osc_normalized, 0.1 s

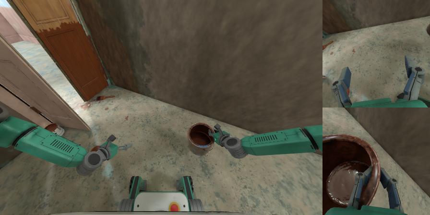R 489 -342 365, 77 7 -63, 21 -97 15, 9. L 406 239 393, 74 -27 -62, -34 -94 0, 116. Base. Head 0 48. Camera 123 -3 1016, 66 0 -75, 0 -100 0

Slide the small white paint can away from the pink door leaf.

[0.000, 0.000, 0.000, 0.000, 0.000, 0.000, 0.99, 0.000, 0.000, 0.000, 0.000, 0.000, 0.000, -1.00, -0.012, 0.057, -0.040, 0.000, 0.000]
